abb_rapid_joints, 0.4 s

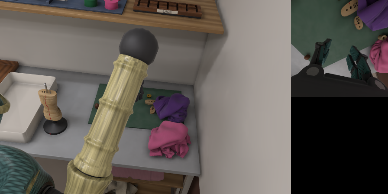R joints 140 12 7 94 -18 -48 52, 803 -272 148, 0 1 -100, -67 -75 -1, 57. Torso joints 561. Base. Camera -204 -415 1058, 74 6 -67, 15 -99 8
MoveAbsJ [139.7,12.5,7.0,93.5,-18.3,-48.2,51.5], vmax, fine, tool0;
g_MoveTo 57.2;
Set_torso [561.4];
Set_base [0.0,0.0,0.0];

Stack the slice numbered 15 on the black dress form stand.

MoveAbsJ [129.6,9.9,-1.8,79.9,-6.4,-49.4,76.3], vmax, fine, tool0;
Set_torso [562.9];
